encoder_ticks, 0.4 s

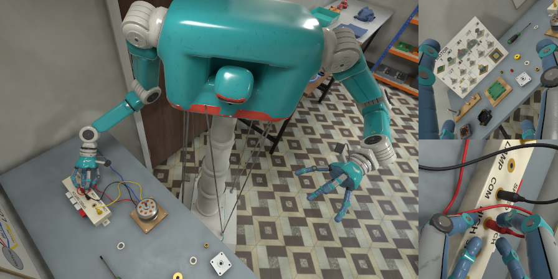R joints -21 7 37 81 64 -45 -23, 246 -538 51, 71 -2 -71, 45 -75 48, 32, tips 0 -24 124, 22 0 123, 0 21 123, -19 0 123. L joints -17 52 -1 131 -89 40 -125, 347 257 378, 54 -75 -37, -77 -63 15, 126, tips 0 73 123, 73 0 123, 0 -73 123, -73 0 123. Torso joints 680. Base. Camera 650 -57 896, -66 1 -76, -9 99 8
1807,2132,2464,2971,2782,1539,1790,32,0,-24,124,22,0,123,0,21,123,-19,0,123,1849,2644,2040,3538,1036,2507,630,126,0,73,123,73,0,123,0,-73,123,-73,0,123,680,0,0,2048

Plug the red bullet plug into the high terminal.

1823,2139,2463,2960,2773,1545,1798,18,0,-19,123,22,0,123,0,22,123,-23,0,123,1854,2644,2036,3537,1033,2507,634,126,0,73,123,73,0,123,0,-73,123,-73,0,123,680,0,0,2048
